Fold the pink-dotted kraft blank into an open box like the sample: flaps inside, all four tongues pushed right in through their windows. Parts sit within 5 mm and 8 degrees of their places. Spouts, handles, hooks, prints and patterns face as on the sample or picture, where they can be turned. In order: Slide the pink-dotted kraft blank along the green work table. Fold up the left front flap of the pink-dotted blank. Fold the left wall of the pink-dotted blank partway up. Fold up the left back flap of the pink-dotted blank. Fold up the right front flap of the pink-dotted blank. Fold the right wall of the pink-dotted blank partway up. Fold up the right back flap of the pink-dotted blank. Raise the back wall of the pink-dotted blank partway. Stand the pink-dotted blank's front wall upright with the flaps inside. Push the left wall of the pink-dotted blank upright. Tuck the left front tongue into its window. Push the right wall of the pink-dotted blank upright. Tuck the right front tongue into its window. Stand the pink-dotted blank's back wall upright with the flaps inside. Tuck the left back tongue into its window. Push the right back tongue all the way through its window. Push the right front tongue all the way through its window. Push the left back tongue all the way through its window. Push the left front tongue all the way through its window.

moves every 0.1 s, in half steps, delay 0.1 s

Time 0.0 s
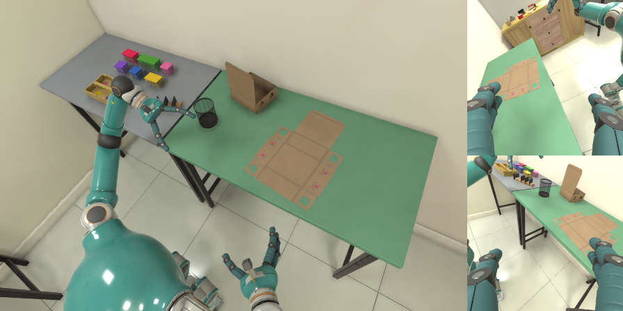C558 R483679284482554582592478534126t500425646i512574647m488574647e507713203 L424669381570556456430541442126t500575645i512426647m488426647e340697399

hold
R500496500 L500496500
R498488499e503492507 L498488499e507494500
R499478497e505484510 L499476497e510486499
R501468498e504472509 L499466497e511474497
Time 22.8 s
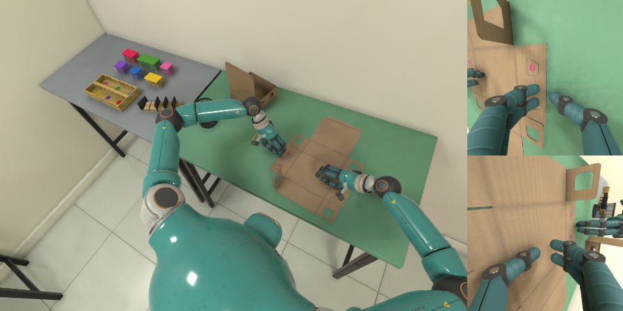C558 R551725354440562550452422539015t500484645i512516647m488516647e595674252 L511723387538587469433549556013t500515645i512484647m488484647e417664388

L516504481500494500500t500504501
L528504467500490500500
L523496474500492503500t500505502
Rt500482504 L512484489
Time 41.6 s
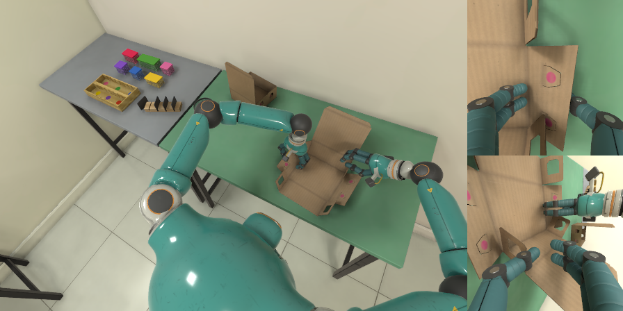C558 R568705356439558554457418538016t500483645i512516647m488516647e596668250 L525724377496600504423495564053t500536646i512465646m488465646e455654383

R463494431
R453500428501498502500
R449506426502500503500t500501500
R449508428
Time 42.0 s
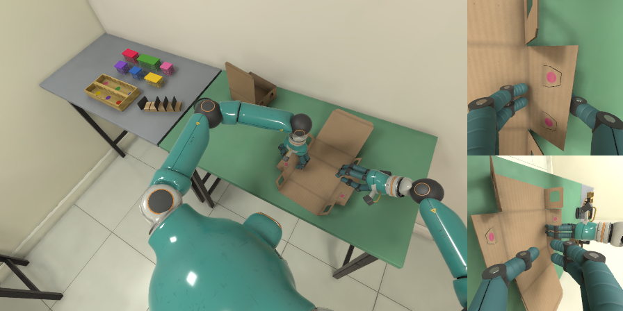C558 R561703340436557552455418535017t500482646i512516647m488516647e599666235 L526724377496600504423495564053t500536646i512466646m488465646e455654383

R449510428501498504500
R447514430501498504500
R448518431502500503500
R463512452
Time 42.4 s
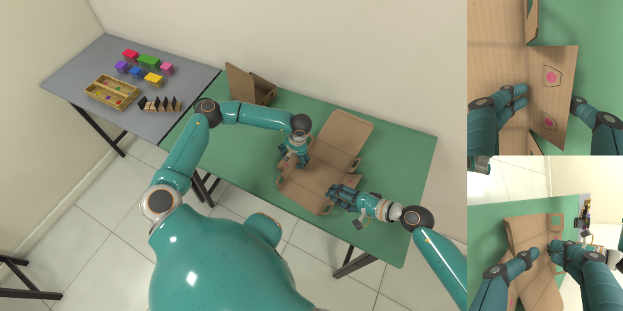C558 R549705324435554553458416534016t500483646i512516647m488516647e598663220 L526724377496600504423495564053t500536646i512466646m488465646e455654383

R486506483
R498502501498498501500
R502502503
Lm500499502
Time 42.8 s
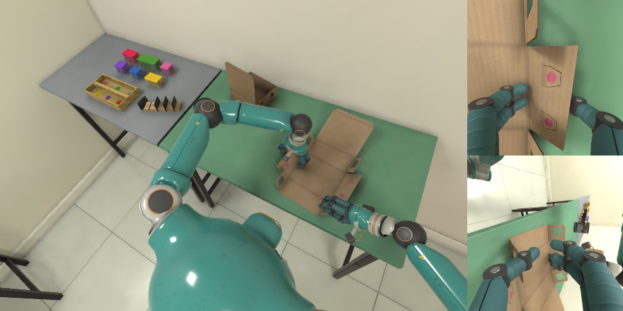C558 R544706318434553553458415533016t500483646i512516647m488516647e597662214 L526724377496600504423495564053t500536646i512466646m488465646e455654383

hold
R493502490501500502500 L497520500505500507500
R481504474502500503500 L499518498508500511500m500499501
R479518471 L499516498512500516500
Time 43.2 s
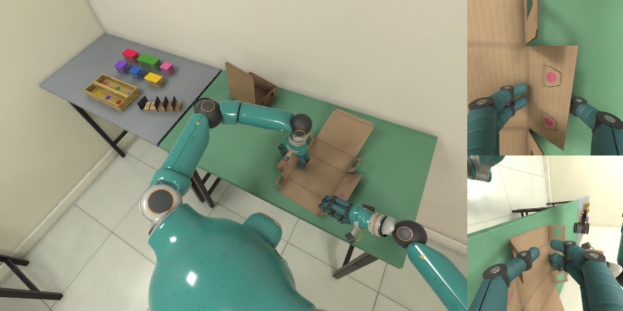C558 R543706317434553553459415533016t500483646i512516647m488516647e597662214 L526724376496600505423494564053t500536646i512466647m488466647e455654383

R483536476 L500514497514498520500
R494540492 L500514497513498522500
R506530508 L502516499512500521500
R521502529502500503500 L500516500512500516500i500491501m500499501
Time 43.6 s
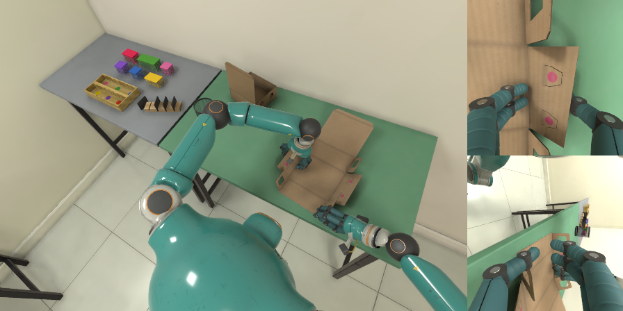C558 R540712312433552554460414532016t500483646i512516647m488516647e596664210 L526723376485598513424480562053t500536646i512466647m488466647e463652379

R535470549506500508500 L498516501509500513500
R537456565506500508500 Li500490501
R534460574505500507500t500499500 L497518502502500506500
R530476577
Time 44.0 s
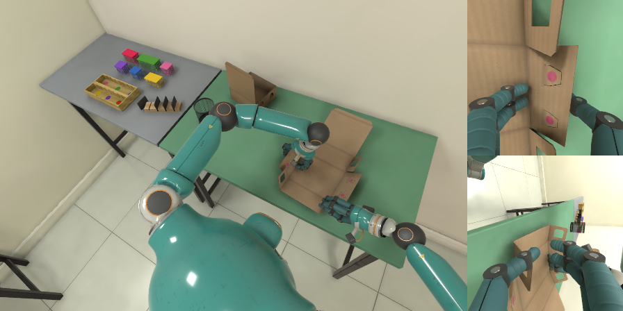C558 R545708321431547555463412530015t500484646i512516647m488516647e597667216 L527722376478596519426471561052t500536646i512467647m488467647e468651377

R530494577
R530510567500502500500 L496518501t500499499i500489501m500497500
R533520553t500497500
R526526533
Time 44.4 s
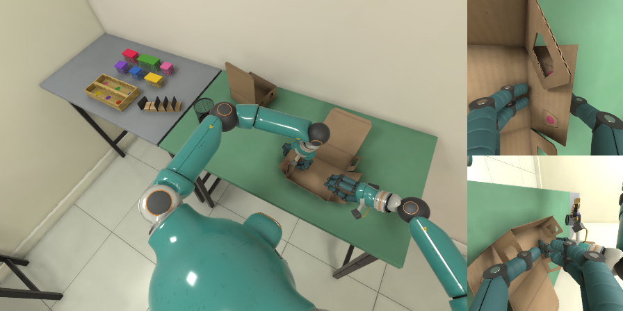C558 R552705337430545556465411529014t500485645i512516647m488516647e598671230 L527722376478596519426471561052t500536646i512467646m488467647e468651377

R516526518t500496501 Lm500496501
R507518510
R501512502t500495502 Lt500500501i500489502
Rt500493502
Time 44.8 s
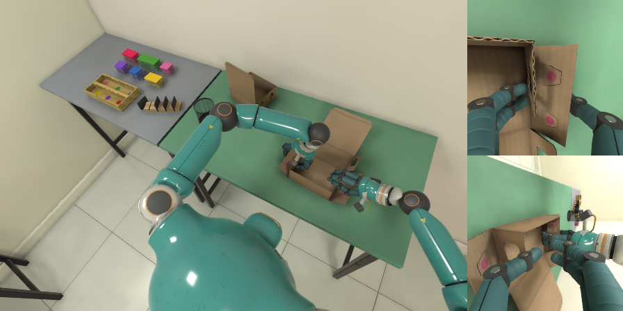C558 R556709342431545556465411529012t500487644i512516647m488516647e597674235 L527722376477596519426470561052t500535645i512466646m488467646e468651377

Rt500492503 Lm500496501
Rt500490503 Lt500502500i500487502m500494501
L499510496494496495500i500486502m500493502
Rt500489503 L503502488483494483500
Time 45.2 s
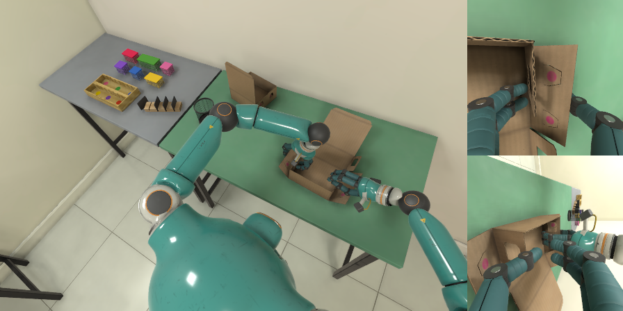C558 R556709342431546556464411529012t500487644i512516647m488516647e597674235 L527722376478596519426471560053t500536646i512466646m488466646e468651376

Rt500488504 L502494479477494475500i500486501m500493501
Rt500487504 L494488475477496472500i500490500m500498500
Rt500486504 L487482472476500470500t500496500i500506499m500505499
L485480469476500470500t500489498i500516498m500512498
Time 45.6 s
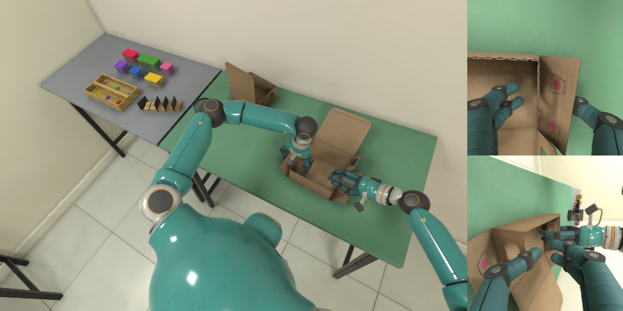C558 R556708342431546556464411529013t500486645i512516647m488516647e598674235 L526720371496600503420495560064t500538646i512452648m488460648e458652382

Rt500487503 L497480472477500472500t500481496i500523497m500517497
Rt500487503 L513480473476500473500t500503500i500505499m500500499
Rt500487503 L521482478475500471500t500510501
Rt500486503 L522486482476500470500t500515502i500494501
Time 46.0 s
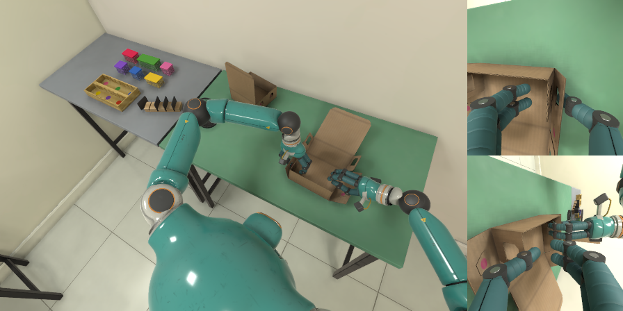C558 R556708342431546556464411529015t500484645i512516647m488516647e597674235 L527715364518597486423523559042t500529644i512469646m488471646e445654386

L518494487482500478500t500509501
L517498490489500488500
Rt500486503 L513500493495500493500
hold
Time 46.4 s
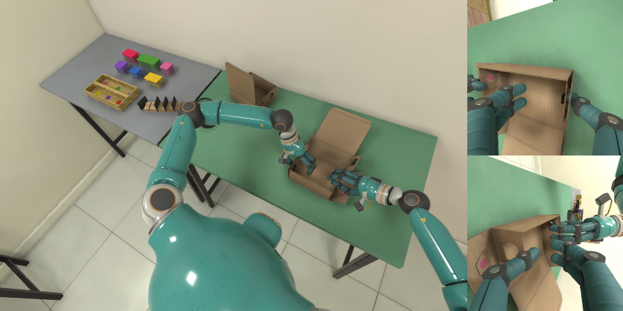C558 R556708342431546556464411529015t500484645i512516647m488516647e597674235 L531713361532592476427540556060t500542646i512464647m488465646e439658387

L495504503t500498500
Rt500485503 L488504511t500497500
L488502511t500496500
L495500506
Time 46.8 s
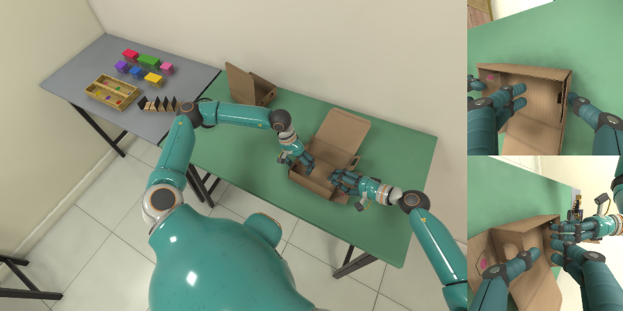C558 R556708342431546556464411529015t500484645i512516647m488516647e597674235 L530713362532591476427541555059t500540646i512464647m488465646e438658387

L500502503t500497500
L501502502
Rt500485503 Lt500498500i500502500m500501501
R502510499 L498502504t500490500i500510500m500509501
R503502498 L495506506502500503500t500488499i500512500m500512500
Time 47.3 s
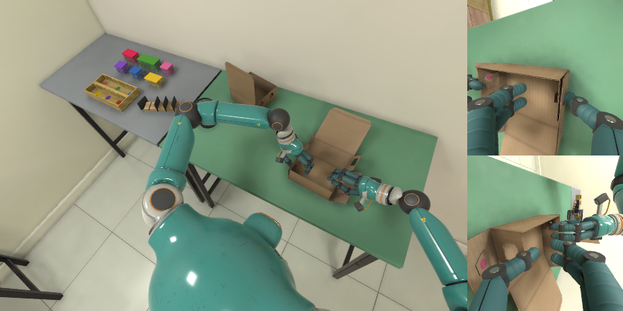C558 R556708342431546556464411529016t500483645i512516647m488516647e597674235 L529713363532591475427541555055t500537646i512465647m488465646e437658388

R500482497 L493506507503500505500t500487500i500512500m500512500
R500460497 L496504505503500505500t500487500i500512500m500513500
R519464482494496492500t500494501 L498504504503500505500t500496499i500503499m500503499
R547490459486494480500t500509499 L497506502503500505500t500493498i500506499m500506499
